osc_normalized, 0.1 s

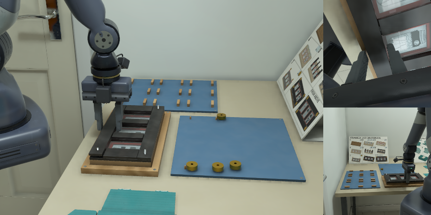R 305 -103 37, -1 0 -100, 80 -59 -1, 36. Base. Camera -37 -962 480, 46 80 -40, 86 -50 -2

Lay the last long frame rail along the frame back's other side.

[0.000, 0.000, 0.000, 0.000, 0.000, 0.000, 0.34, 0.000, 0.000, 0.000]
